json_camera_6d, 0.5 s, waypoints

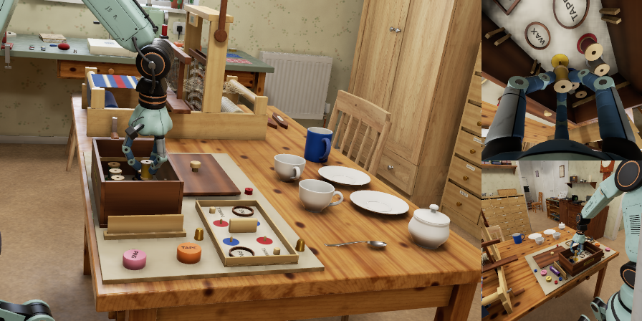R -213 10 1273, -14 88 45, -66 -43 62, 23, tips 0 -19 146, 18 10 146, -17 9 145. Base. Camera 524, 12 -94 -31
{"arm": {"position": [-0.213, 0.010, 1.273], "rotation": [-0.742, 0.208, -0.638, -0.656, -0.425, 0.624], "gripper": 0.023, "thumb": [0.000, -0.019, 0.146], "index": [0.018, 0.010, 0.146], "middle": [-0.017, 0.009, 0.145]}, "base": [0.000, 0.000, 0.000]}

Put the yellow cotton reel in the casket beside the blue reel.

{"arm": {"position": [-0.213, 0.017, 1.277], "rotation": [-0.740, 0.214, -0.638, -0.658, -0.431, 0.618], "gripper": 0.008, "thumb": [0.000, -0.005, 0.139], "index": [-0.003, -0.001, 0.134], "middle": [0.003, -0.001, 0.134]}, "base": [0.000, 0.000, 0.000]}
